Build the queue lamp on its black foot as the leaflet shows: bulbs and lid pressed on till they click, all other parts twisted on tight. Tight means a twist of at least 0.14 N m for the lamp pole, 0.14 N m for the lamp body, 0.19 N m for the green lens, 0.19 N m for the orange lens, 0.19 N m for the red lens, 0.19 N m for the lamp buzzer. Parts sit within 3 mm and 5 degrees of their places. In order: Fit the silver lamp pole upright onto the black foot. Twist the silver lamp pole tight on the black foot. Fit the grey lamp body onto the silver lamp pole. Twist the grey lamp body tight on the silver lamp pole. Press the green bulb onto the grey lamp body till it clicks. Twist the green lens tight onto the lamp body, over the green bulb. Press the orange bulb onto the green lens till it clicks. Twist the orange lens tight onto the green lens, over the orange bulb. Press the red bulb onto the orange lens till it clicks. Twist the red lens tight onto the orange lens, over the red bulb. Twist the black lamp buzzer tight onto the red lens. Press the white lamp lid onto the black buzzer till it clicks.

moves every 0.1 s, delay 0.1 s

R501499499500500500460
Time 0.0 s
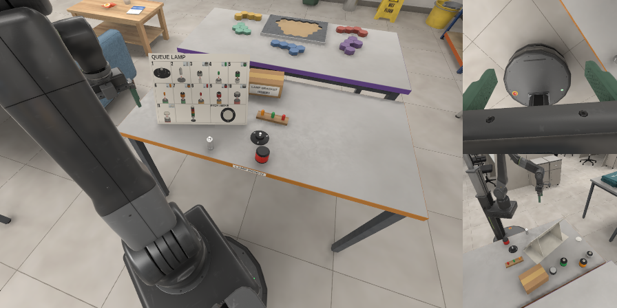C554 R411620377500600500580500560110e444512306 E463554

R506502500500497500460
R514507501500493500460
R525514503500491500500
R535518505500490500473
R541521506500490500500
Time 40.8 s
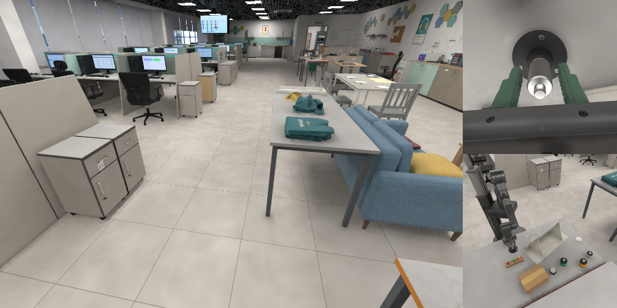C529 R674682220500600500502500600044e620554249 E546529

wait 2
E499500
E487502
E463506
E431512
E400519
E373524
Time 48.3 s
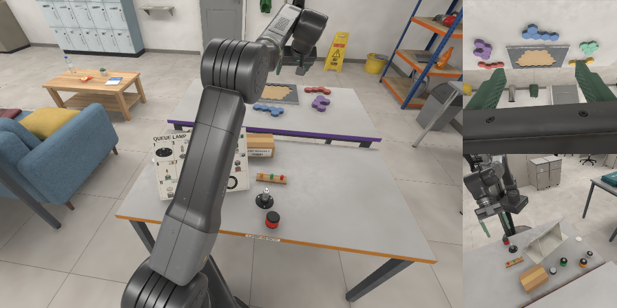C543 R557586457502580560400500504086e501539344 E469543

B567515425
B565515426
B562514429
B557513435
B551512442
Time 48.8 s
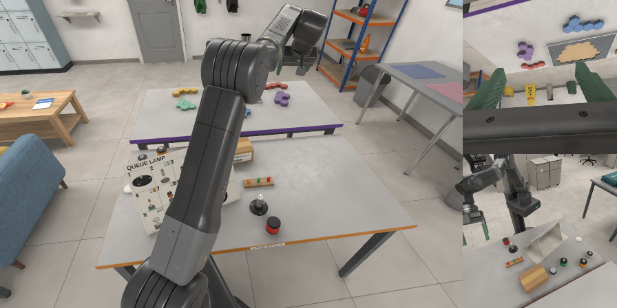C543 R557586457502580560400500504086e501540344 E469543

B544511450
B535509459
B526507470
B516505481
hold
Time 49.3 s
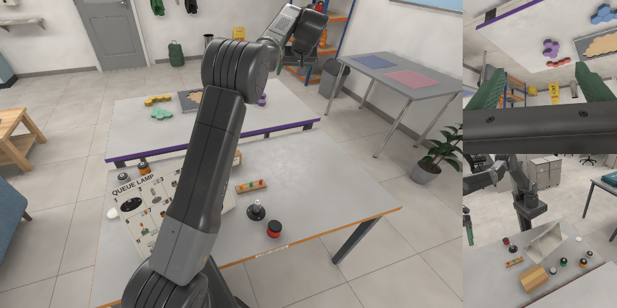C543 R557586457502580560400500504086e501539345 E469543

hold
hold
hold
hold
hold
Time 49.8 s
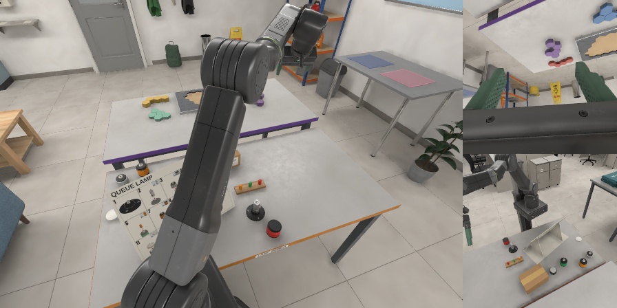C543 R557586457502580560400500504086e500539345 E469543

hold
R490503497499492500500
R480508495497484500500
R469514493496482500500
R462518492496482499500
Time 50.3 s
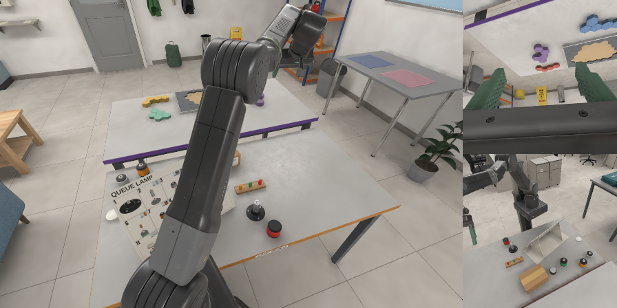C543 R551589456494581558401500490086e500540346 E469543

R457520490497481499500
R455521490497481499500
R455521490496481499500
R455522490496481499500
R456522490496482499500
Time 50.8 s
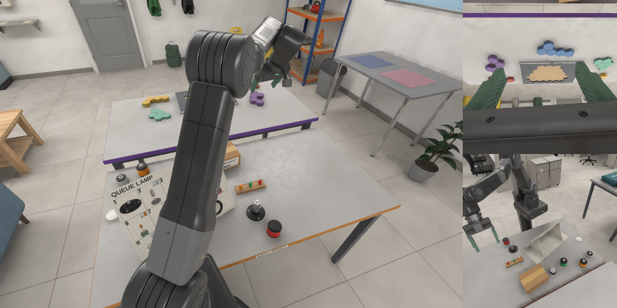C543 R528600452477585547410500456086e494536344 E469543

R456522489497482498500
R456522489497481498500
R457521489497481498500
R457522490497482497500
R457522489497482497500
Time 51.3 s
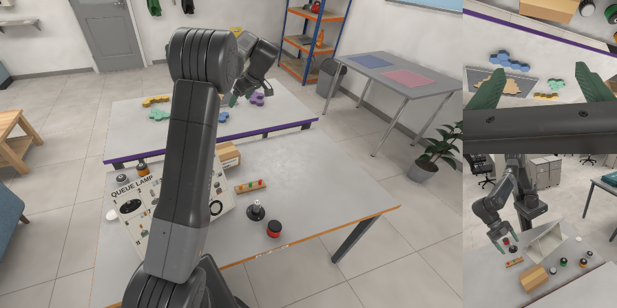C543 R505613447467589532431500428086e487535346 E469543

R457522489498481497500
R458521489498481497500
R458521489498482497500
R457522489498482497500
R457522490499481497500
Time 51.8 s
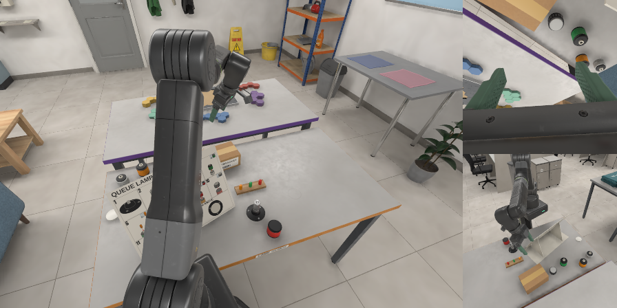C543 R482625442464592516459500409086e478536349 E469543

R458521490499481497500
R459520490499482497500
R458521489499482496500
R458522490500482496500
R458521490500481496500
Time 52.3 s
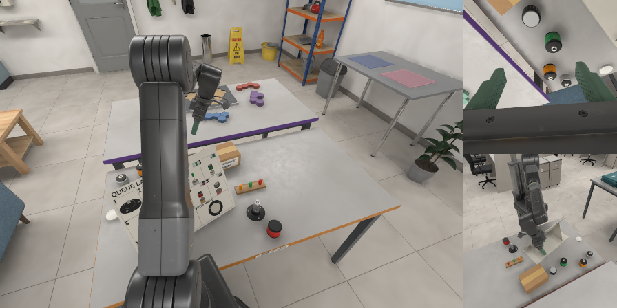C543 R459638437467594502493500400086e467539353 E469543

R459520490500481497500
R459521490501482497500
R459521491501482497500
R458521491501482496500
R459521491501482496500
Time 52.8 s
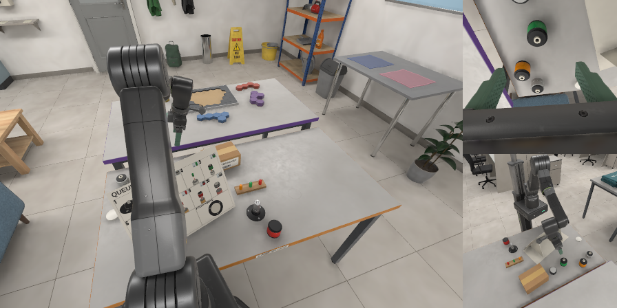C543 R437650433475596492528500404086e454544356 E469543

R459521491502481497500
R459521491502481497500
R459521491502482497500
R459521492502482497500
R459521492503482497500
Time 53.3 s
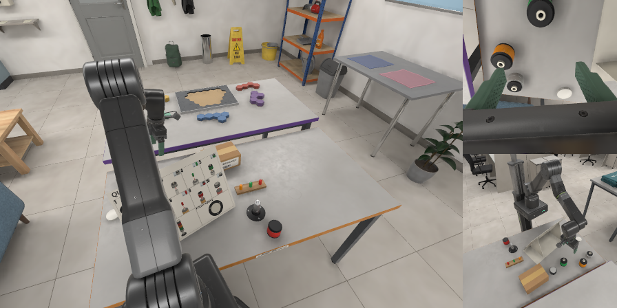C543 R415662429485598488559499419086e439552359 E469543

R459521492503482498500
R459521492503481498500
R460522493503481498500
R459522493503482498500
R460522493504482498500
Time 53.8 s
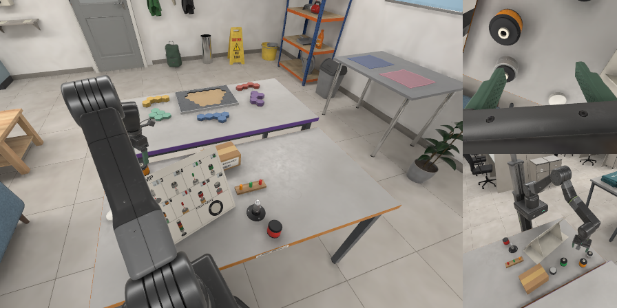C543 R392674425493599489583499445086e423562359 E469543

R460523493504482499500
R461524493504482499500
R463524493504481499500
R468522494504481499500
R475519496504482500500
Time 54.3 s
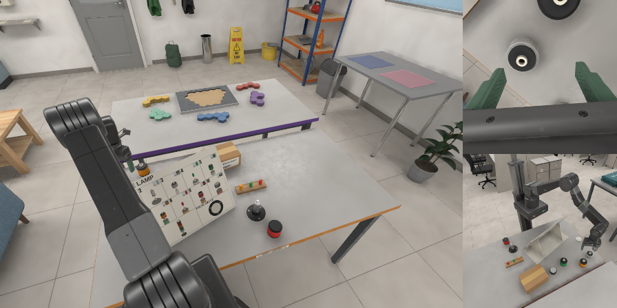C543 R371687422499600495597499477086e408575356 E469543

R483516498504482500500
R490513499503483500500
R496507500502489500500
hold
hold
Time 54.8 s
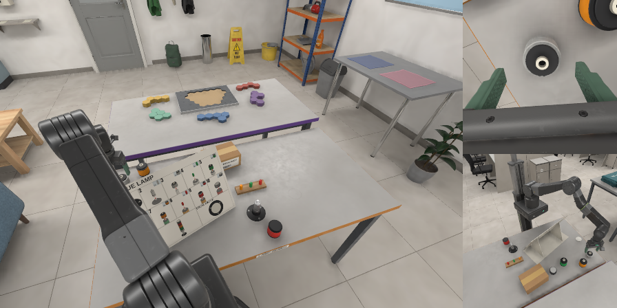C543 R365694421501600500600499503086e402582355 E469543

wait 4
R502499499
hold
hold
hold
R502510501
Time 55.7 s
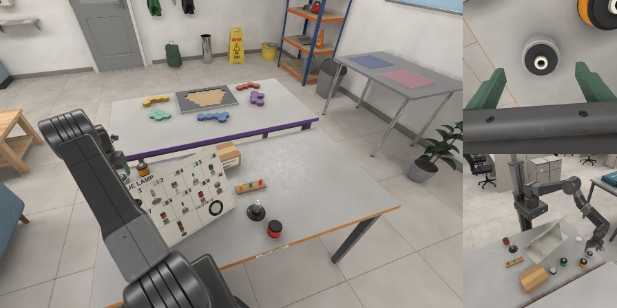C543 R365694421501600500600499503086e402582355 E469543

R503521502500500501496
R502525501
R501522500
R501518499
R501514499500500500496
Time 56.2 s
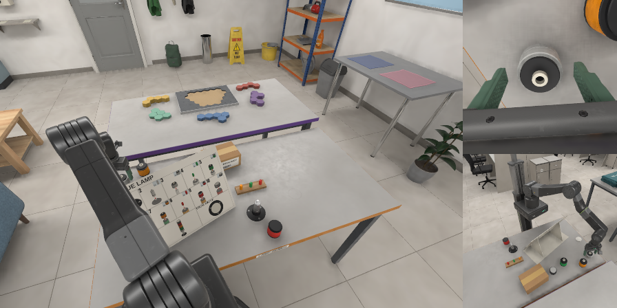C543 R365705422500600500600500503082e401588357 E469543

R501507500
R501502499500500500496
hold
R500499499501500500496
hold
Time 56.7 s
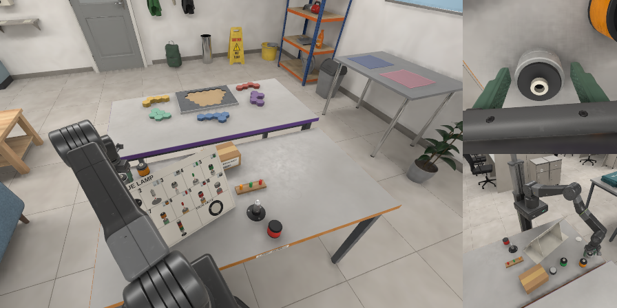C543 R365707422500600500600500503070e400591358 E469543

R501499500500500500496
hold
R501499499500500500496
hold
R500499499500500500496
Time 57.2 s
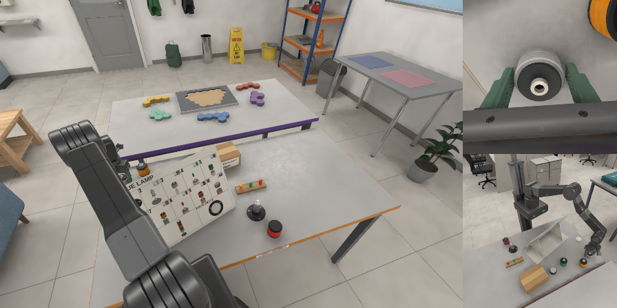C543 R365708422500600500600500503062e400591357 E469543

hold
R501499500500500500496
hold
R501499500500500500496
hold
hold
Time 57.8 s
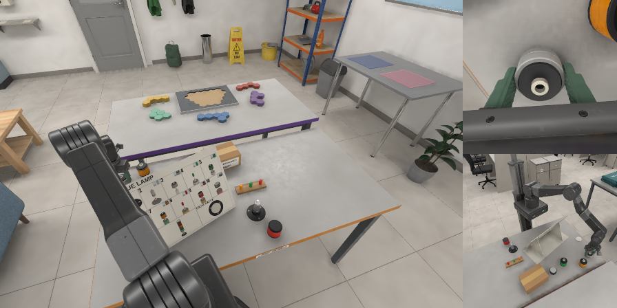C543 R365708422501600500600499503055e400592358 E469543

hold
R501487499500493500500
R502473499500486500500
R505459498500484501500
R510451496500484500500
R515446495500483500500
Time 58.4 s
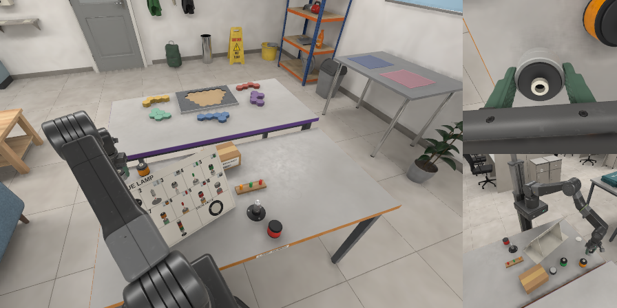C543 R367695421500600500598500522055e402583356 E469543

R520447493500483500500
R526450491500484500500
R529453490500484500500
R533456489500484499500
R537458488499484499500
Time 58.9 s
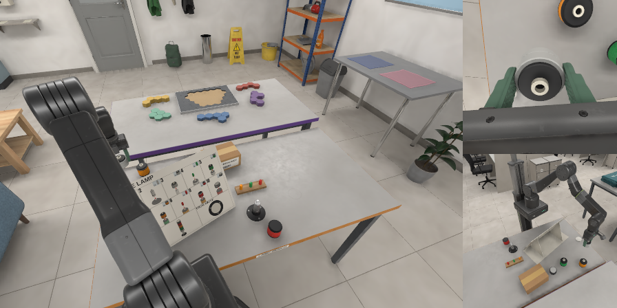C543 R379668417500600501586500551055e412559349 E469543

R539461486499483500500
R541464486500483500500
R544467485500484499500
R545469485500484499500
R546471484500484500500
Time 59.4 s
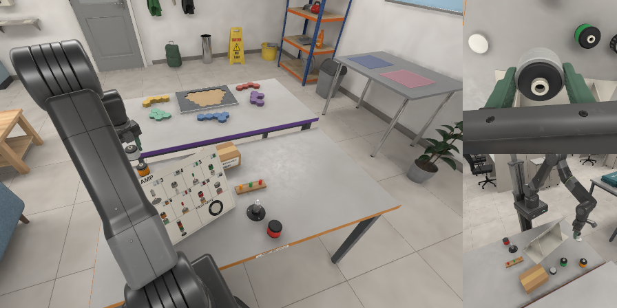C543 R401649410500600500566500575055e427539340 E469543

R548474484500484500500
R549477484500483499500
R550480484500483499500
R551483483500484500500
R552486483499484500500
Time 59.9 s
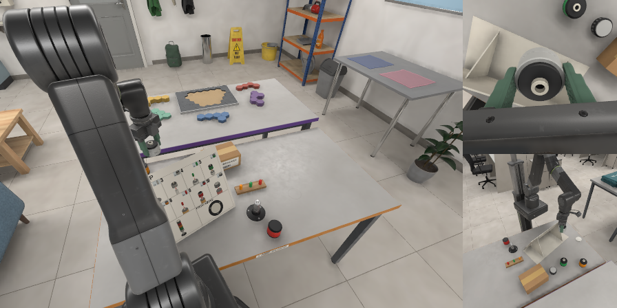C543 R427636402500600501540500592055e444525329 E469543

R552490483499483499500
R553494484500483499500
R554497484500484500500
R554500484500484500500
R553505484500483499500
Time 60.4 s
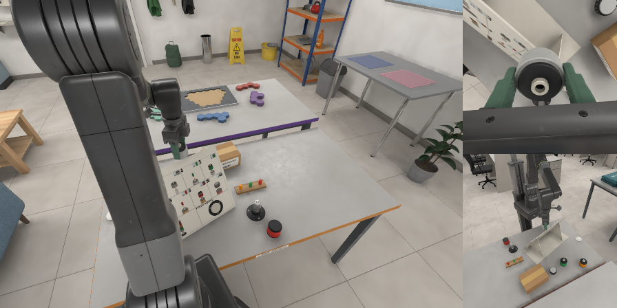C543 R456633393499600500510500599055e457519320 E469543

R553509485500483499500
R552513486500484499500
R551517487500484499500
R550521488500483499500
R549524489501483500500
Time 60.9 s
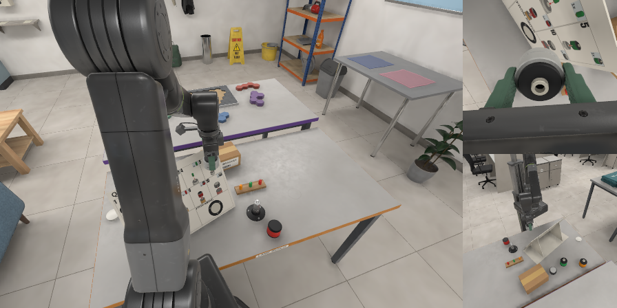C543 R484640386500600500479500598055e467518320 E469543

R547527490501484500500
R545530491500484499500
R543534492500483499500
R541536493500483499500
R538538494500483499500
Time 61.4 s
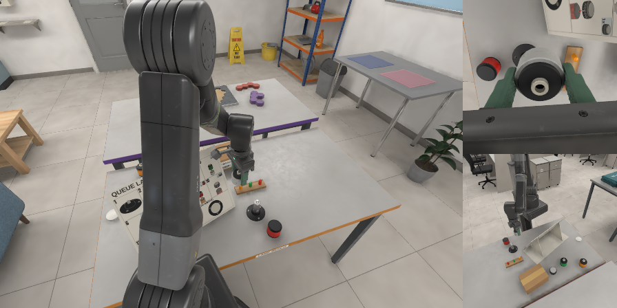C543 R509657381499600500450500587055e479523330 E469543

R535539495500483500500
R530538496501484500500
R523535497501484499500
R514527498500483499500
R507519499500484499500
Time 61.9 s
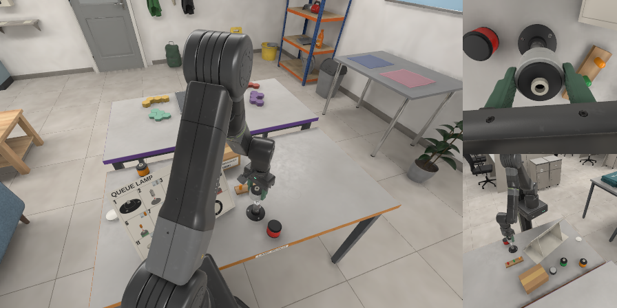C543 R524677379500600500426500567055e493536345 E469543

R503510499500491500500
R500503499500497500500
hold
hold
hold
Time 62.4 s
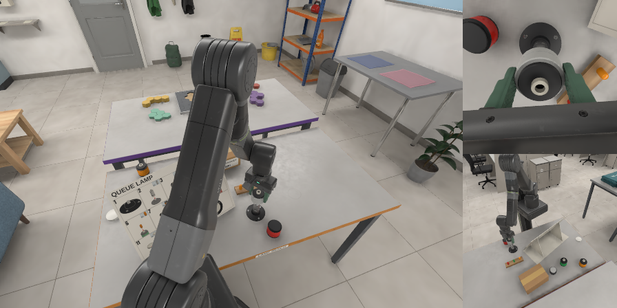C543 R526681379500600500419500558055e496540348 E469543

hold
R499499499
hold
hold
R499499499
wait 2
R499505499
R499511499
R500511500
R500507500
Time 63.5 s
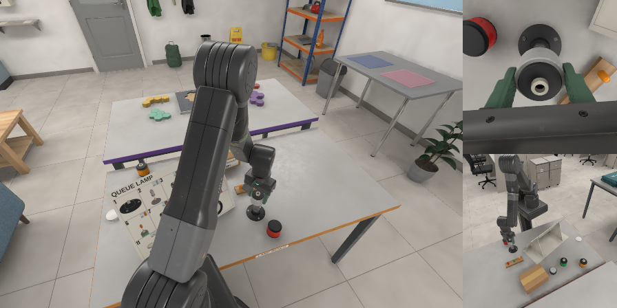C543 R526684379500600500419500558055e496542350 E469543

R500505499
R499505499
R499503499
hold
hold
R499502499500523500500
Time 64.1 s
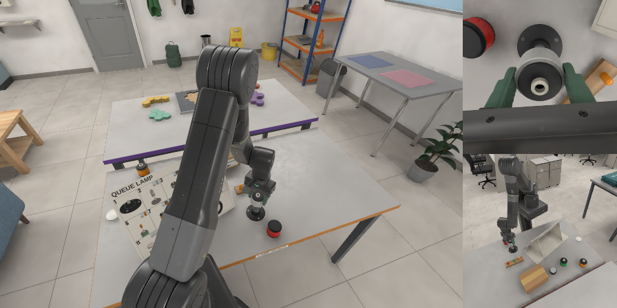C543 R526686379500600500419500558055e497544352 E469543

R499502499500546500500
R499502499500556500500
R499502498500557500500
R499502498500556500500
R499502499500556500500
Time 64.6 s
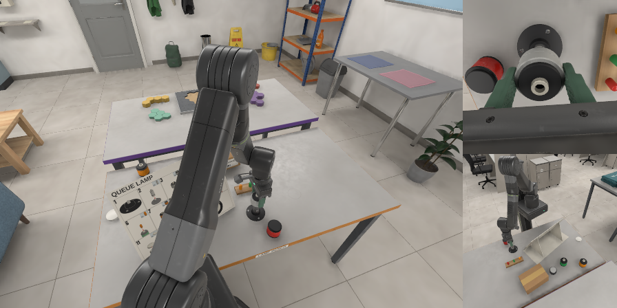C543 R526686379500600500480500598055e497544352 E469543

R499502499500557500500
R499502499500557500500
R499502499500556500500
R499502499500556500500
R499502499500557500500
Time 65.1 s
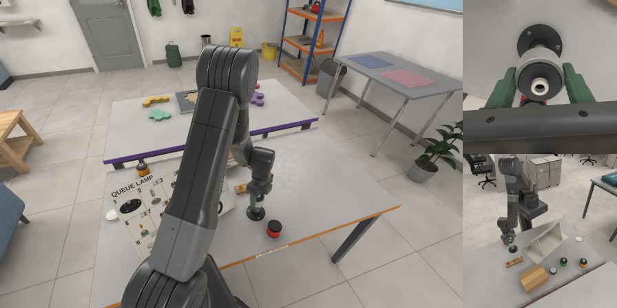C543 R526686379500600500574500567055e497544352 E469543

R499502499500557500500
R499502499500556500500
R499502499500556500500
R499502499500557500500
R499502499500557500500
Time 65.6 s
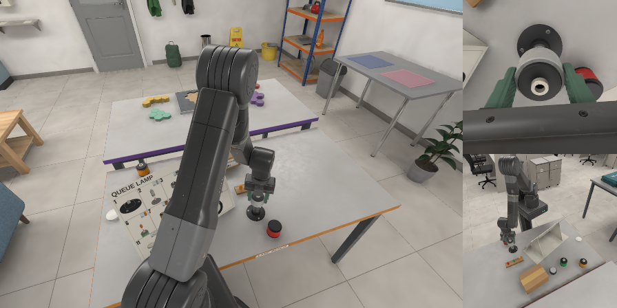C543 R526686379500600500595500470055e497544352 E469543

R499502499500556500500
R499502499500556500500
R499502499500557500500
R499502499500557500500
R499502499500556500500
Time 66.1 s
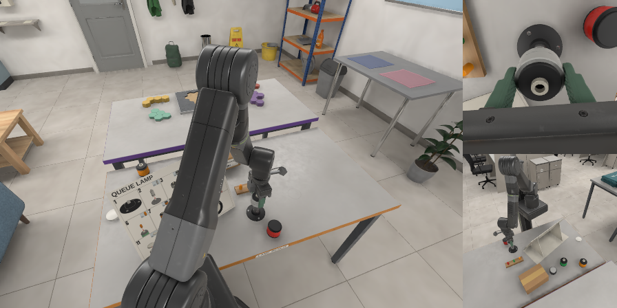C543 R526686379500600500522500402055e497544352 E469543

R499502499500556500500
R499502499500557500500
R499502499500557500500
R499502499500556500500
R499502499500556500500
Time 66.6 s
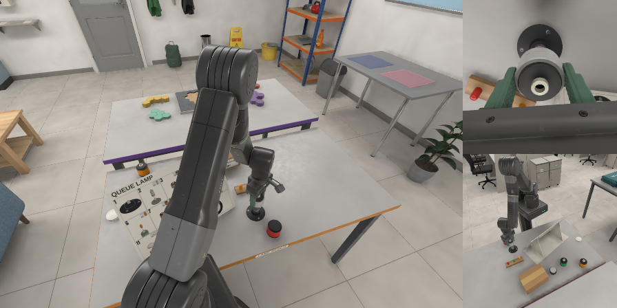C543 R526686379500600500427500432055e497544352 E469543

R499502499500557500500
R499501499500553500500
R499501499500533500500
R499501499500513500500
hold
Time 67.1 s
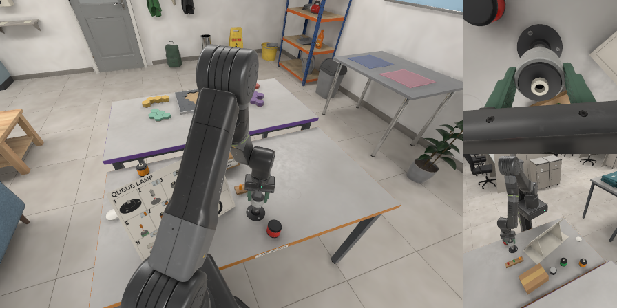C543 R526686379500600500401500514055e497544352 E469543

hold
R499502499500500500510
hold
hold
hold
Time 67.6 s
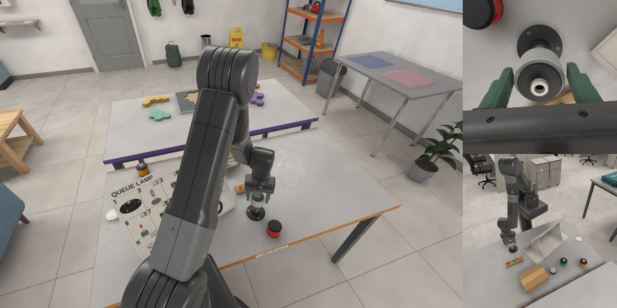C543 R526687379500600500401500517065e497544352 E469543

R499499499500496500500
R499498499500478500500
R500498499500458500500
R500499499501449500500
R500499499501447500500
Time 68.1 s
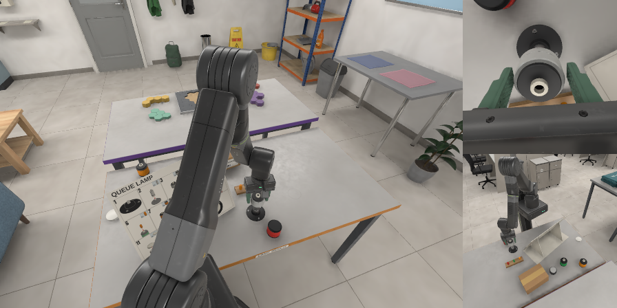C543 R526687379500600500403500475065e497544352 E469543

R499499499500447500500
R499499499500446500500
R500499499500446500500
R500499499500447500500
R500499499500447500500
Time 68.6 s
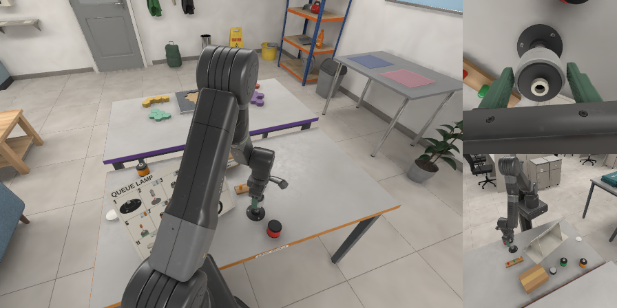C543 R526687379500600500468500405065e497544352 E469543

R499499499500447500500
R499499499500447500500
R499500499500447500500
R500499499500446500500
R500499499500446500500
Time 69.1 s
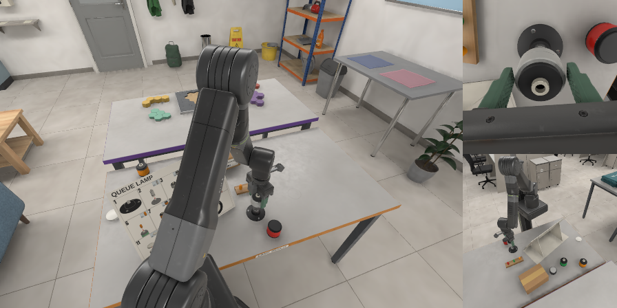C543 R525687379500600500562500421065e497544352 E469543

R500499499500447500500
R499499499500447500500
R499499499500447500500
R500499499500447500500
R500499499501447500500
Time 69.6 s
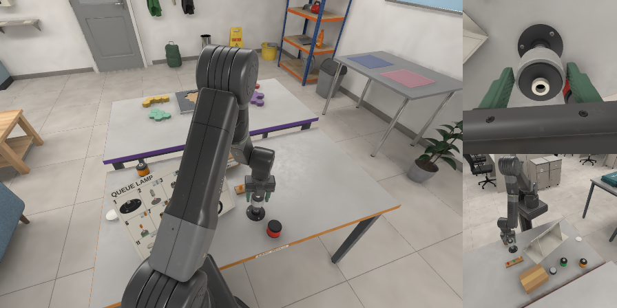C543 R525686379500600500600500509065e497544352 E469543

R500499499501446500500
R499499499500446499500
R499500499500450499500
R499500499500469500500
hold
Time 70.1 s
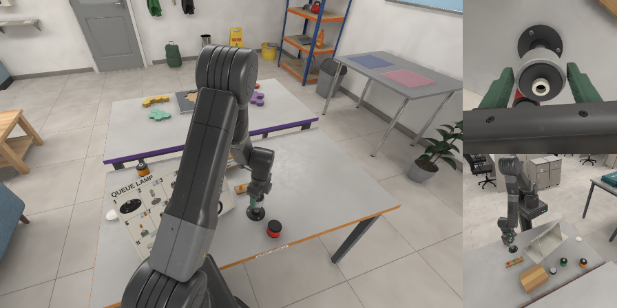C543 R525686379500600500551500586065e497544352 E469543

hold
R500499499500500500496
hold
hold
R499499500500500500496
hold
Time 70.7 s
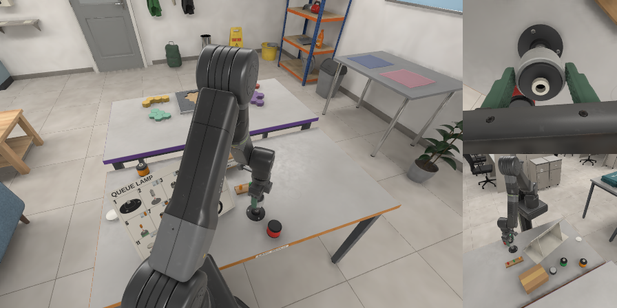C543 R526686379500600500548500588061e497544352 E469543

R500500499500500500496
R500500499
R500500499500500500496
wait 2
R500500499501504500500
R500500499500522500500
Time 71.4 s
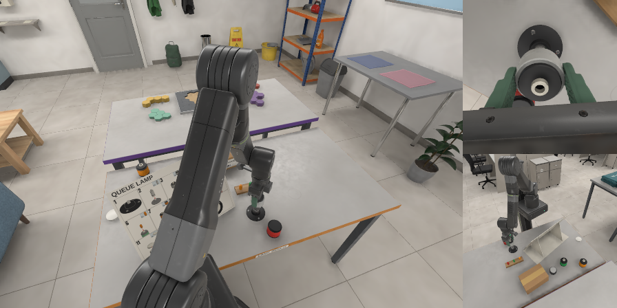C543 R526686379500600500548500588055e497544352 E469543

R500500499500542500500
R500500498500552499500
R500500498500553499500
R499500498500553500500
R499500498500554500500
